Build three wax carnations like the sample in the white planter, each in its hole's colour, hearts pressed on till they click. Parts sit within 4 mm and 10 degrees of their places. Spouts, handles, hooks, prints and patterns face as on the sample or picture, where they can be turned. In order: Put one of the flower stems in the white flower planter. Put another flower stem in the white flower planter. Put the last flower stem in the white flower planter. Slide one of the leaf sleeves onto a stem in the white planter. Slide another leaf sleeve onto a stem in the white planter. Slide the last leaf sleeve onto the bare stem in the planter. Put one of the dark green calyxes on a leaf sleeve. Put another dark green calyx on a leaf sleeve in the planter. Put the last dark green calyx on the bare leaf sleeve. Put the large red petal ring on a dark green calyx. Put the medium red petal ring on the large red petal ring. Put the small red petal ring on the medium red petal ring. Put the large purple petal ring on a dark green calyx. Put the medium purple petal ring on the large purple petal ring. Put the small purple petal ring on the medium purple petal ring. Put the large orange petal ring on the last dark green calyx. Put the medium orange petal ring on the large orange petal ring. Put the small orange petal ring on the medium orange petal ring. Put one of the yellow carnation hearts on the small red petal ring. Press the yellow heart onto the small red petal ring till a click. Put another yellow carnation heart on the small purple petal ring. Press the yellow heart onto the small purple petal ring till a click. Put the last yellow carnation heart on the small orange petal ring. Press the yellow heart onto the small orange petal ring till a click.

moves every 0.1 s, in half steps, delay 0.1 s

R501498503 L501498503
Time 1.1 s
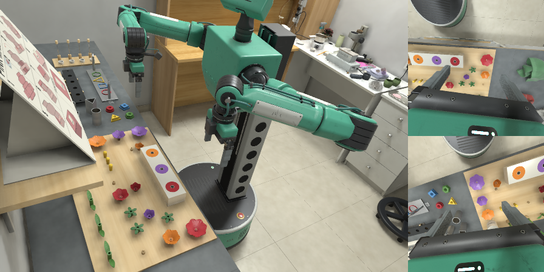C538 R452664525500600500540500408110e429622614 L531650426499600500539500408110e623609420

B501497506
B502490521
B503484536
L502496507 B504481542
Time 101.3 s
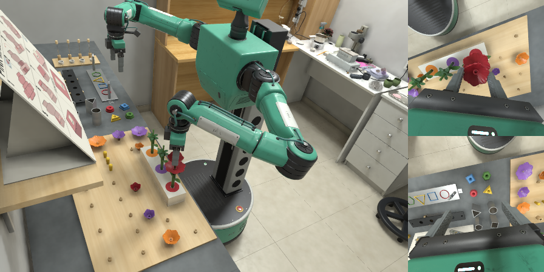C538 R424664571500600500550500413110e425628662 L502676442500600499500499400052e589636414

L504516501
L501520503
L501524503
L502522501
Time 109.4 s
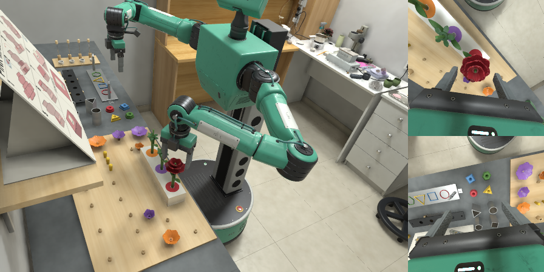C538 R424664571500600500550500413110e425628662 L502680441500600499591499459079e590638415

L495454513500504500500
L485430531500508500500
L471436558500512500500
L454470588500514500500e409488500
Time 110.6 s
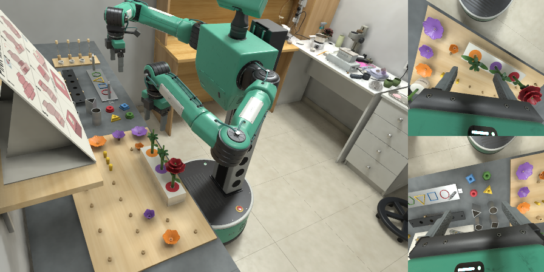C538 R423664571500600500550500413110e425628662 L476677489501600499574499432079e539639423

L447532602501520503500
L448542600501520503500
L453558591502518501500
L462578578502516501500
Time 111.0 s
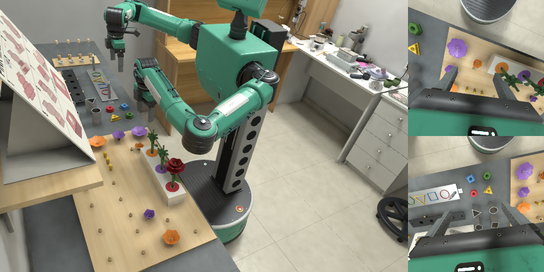C538 R423664571500600500550500413110e425628662 L463685512500600499562499421079e516642437

L474590556501514503500
L485598531501512503500e486548527
L493586513
L501558503
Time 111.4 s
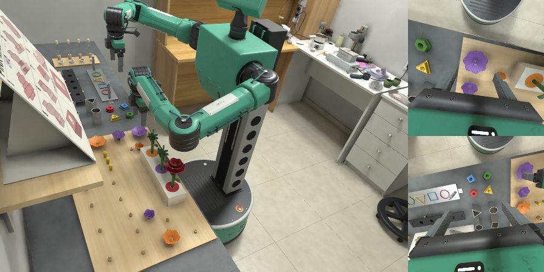C538 R423664571500600500550500413110e425628662 L456705526500600500553500415079e507653448

L503532499500502500500
hold
hold
hold
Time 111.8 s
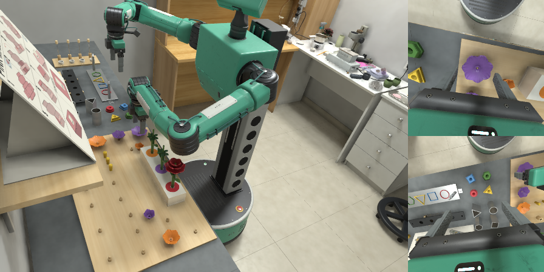C538 R423664571500600500550500413110e425628662 L456714526501600500551500414079e507657449

L503498499
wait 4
L505514498499502502500
L508528496499504502500
L505530498
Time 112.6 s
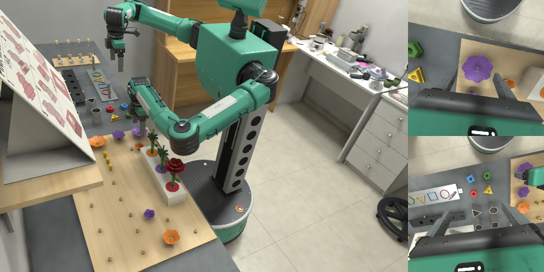C538 R423664571500600500550500413110e425628662 L456715526500600500551500414079e508658449

L503524499
L502514501
hold
hold
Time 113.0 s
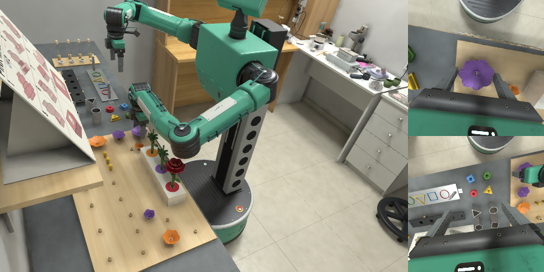C538 R423664571500600500550500413110e425628662 L456720526500600500550500413079e509661449

hold
L503498499500500500493
hold
hold
hold
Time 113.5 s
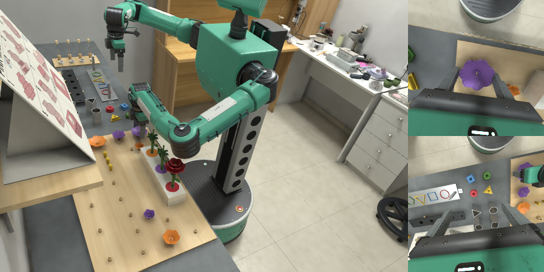C538 R423664571500600500550500413110e425628662 L456721526500600500550500413072e509661449

hold
L502494501
L502492501
L503492499
L503492499
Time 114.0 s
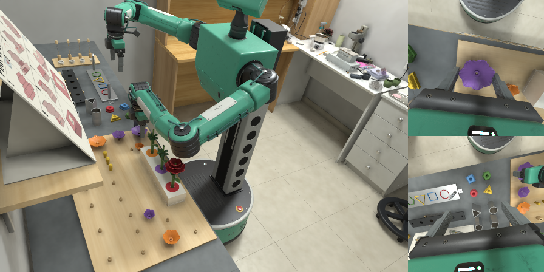C538 R423664571500600500550500413110e425628662 L456720526500600500550500413072e508660449

L503490499
L504488499
L503486499
L502480501
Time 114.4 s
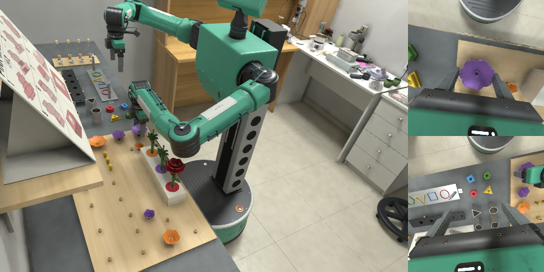C538 R423664571500600500550500413110e425628662 L457718526500600500550500413072e508660449

L502470501
L503446499e492468497
L503414499e492452493
L506392489e498446487
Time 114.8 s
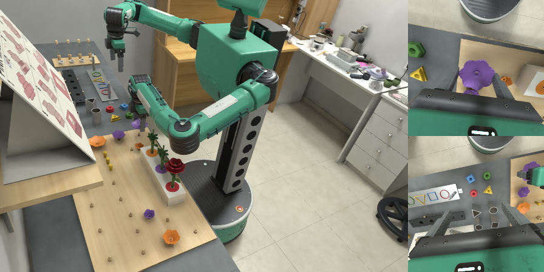C538 R423664571500600500550500413110e425628662 L457711526500600500550500413072e508655448

L512384472e507438479
L521392448
L531410424
L539434403
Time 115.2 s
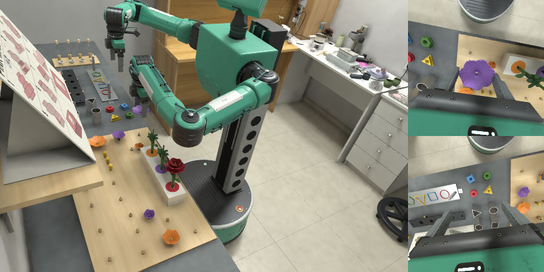C538 R423664571500600500550500413110e425628662 L459687520500600500550500413072e510642443

L543456390
L545470384
L546476383
L545478384e604488446
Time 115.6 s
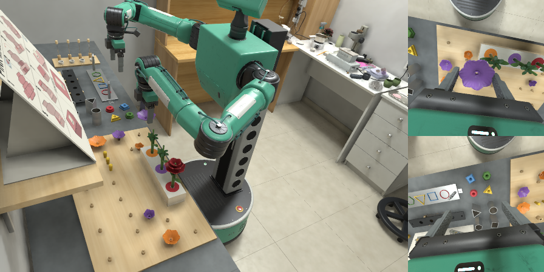C538 R423664571500600500550500413110e425628662 L468676496499600500550500413072e529638428

L545478384
L544486388
L541504396
L532520420
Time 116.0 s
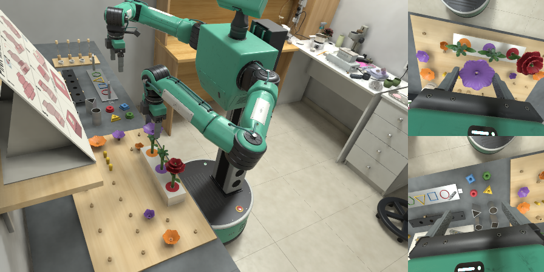C538 R424664571500600500550500413110e425628662 L479672468499600500550500413072e552636418

L517528457
L507524487
L503510499
hold
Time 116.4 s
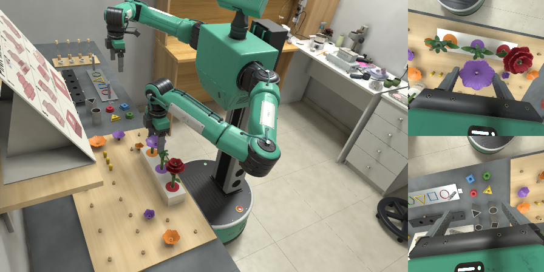C538 R423664571500600500550500413110e425628662 L482677459500600500550500413072e563639416

hold
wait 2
L501498503
L499498504
hold
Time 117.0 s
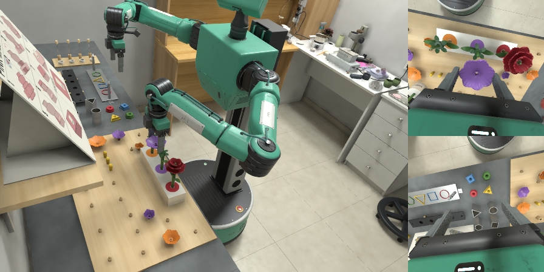C538 R424664571500600500550500413110e425628662 L482677459500600500550500413072e563639416

hold
hold
L518500510
L530502517
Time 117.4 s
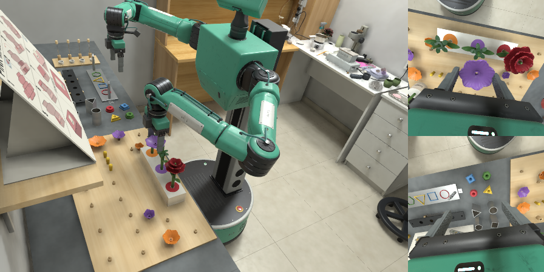C538 R423664571500600500550500413110e425628662 L482677460500600500550500413072e562639416

L532502518
L526502516498500499500
L519504511
L511506506
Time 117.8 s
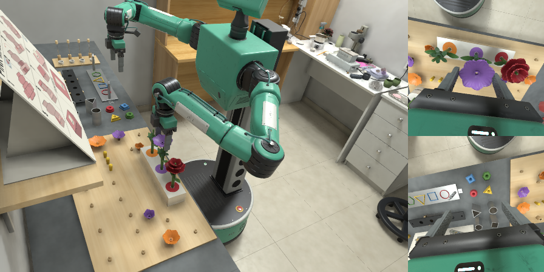C538 R424664571500600500550500413110e425628662 L488678463500600499550499413072e566639415

L505510504
L503514503e500500500
L504518501
L502522501
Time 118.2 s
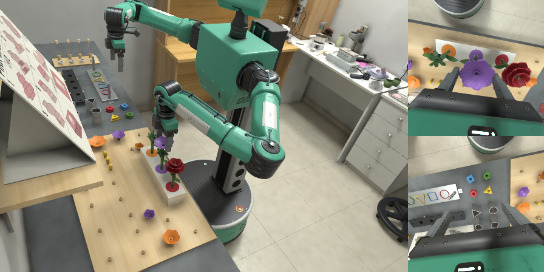C538 R423664571500600500550500413110e425628662 L489680464500600499550499413072e567640415

L502524501
L502522501
L502518501
L502514501
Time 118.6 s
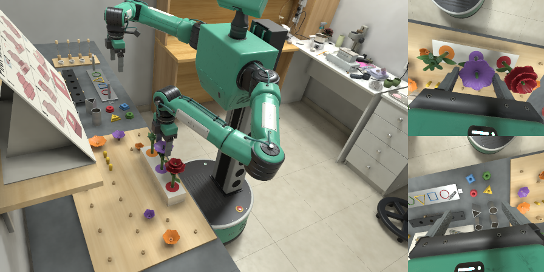C538 R424664571500600500550500413110e425628662 L489686464500600499550499413072e567642415

hold
hold
hold
L502498501500500500511
hold
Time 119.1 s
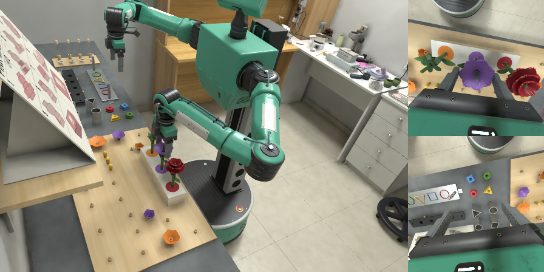C538 R424664571500600500550500413110e425628662 L489688464500600499550499413072e567643415

hold
L502490501
L502474501
L498446506500504500500
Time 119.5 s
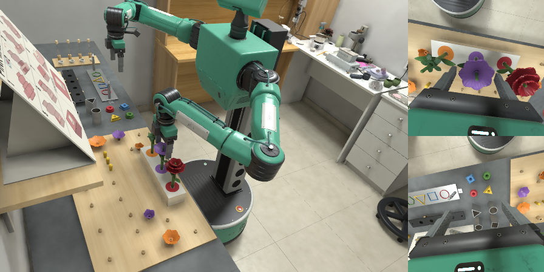C538 R424664571500600500550500413110e425628662 L489688464500600499550499413083e567642415

L492418512500510500500
L470428532500514500500
L441464560500516500500e409482519
L425508573500520500500e394500528
